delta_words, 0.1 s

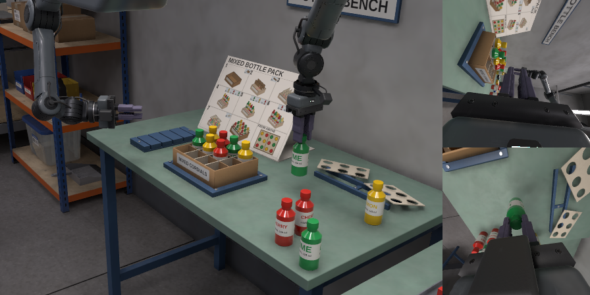R 238 519 1408, 0 100 0, 79 -1 61, 25. L -247 535 1630, 100 0 4, 0 -100 0, 14. Base. Camera 704, 1 37 93, 100 -3 0

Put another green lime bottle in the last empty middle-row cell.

R left 18 up 41 away 8 tipaway 0 close 10 L right 0 B500500500
